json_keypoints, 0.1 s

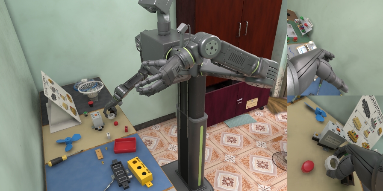R 337 -271 38, 0 0 -100, 89 -45 0, 41, tips 13 13 104, 20 67 106, 4 67 105, -8 34 48, -18 34 43. L 354 437 615, 73 -65 -22, -57 -75 34, 81, tips 13 10 103, 18 -89 104, 3 -89 105, -11 -90 102, -24 -88 86. Base. Camera 572 1008 891, -31 -81 -49, -91 40 -9
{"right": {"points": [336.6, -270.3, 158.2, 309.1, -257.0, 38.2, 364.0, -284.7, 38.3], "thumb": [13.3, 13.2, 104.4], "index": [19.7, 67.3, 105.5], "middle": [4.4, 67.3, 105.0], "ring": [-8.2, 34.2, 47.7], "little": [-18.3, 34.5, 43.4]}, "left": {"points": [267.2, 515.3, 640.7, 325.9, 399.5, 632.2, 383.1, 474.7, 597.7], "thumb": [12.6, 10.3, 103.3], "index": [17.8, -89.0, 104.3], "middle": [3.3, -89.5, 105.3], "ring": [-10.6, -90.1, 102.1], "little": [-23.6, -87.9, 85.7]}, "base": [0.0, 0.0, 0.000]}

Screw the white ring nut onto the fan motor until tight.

{"right": {"points": [338.2, -272.5, 183.1, 315.9, -266.2, 63.0, 360.4, -279.8, 63.1], "thumb": [15.7, 45.8, 94.0], "index": [18.1, 49.5, 102.4], "middle": [4.4, 49.7, 100.0], "ring": [-8.2, 35.2, 46.7], "little": [-18.2, 35.0, 42.9]}, "left": {"points": [267.1, 515.1, 640.9, 325.9, 399.3, 632.2, 383.1, 474.6, 597.8]}, "base": [0.0, 0.1, 0.000]}
